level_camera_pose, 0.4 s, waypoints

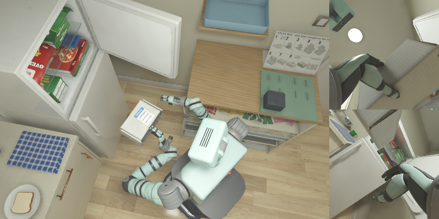R -4 1181 633, -50 80 33, -80 -57 19, 48, tips 13 9 104, 18 70 106, 3 70 105. L -86 1097 416, -79 -25 56, -23 97 11, 66, tips 12 6 105, 17 -72 108, 3 -74 107. Base. Camera 2250, -1 90 44, 100 1 0
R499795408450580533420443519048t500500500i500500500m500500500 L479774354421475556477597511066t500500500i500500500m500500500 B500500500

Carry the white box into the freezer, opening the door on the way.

R498796409450580532420443519049m500501500 L477775355421474556477597511052t502466501i499513500m501509499 B584502529
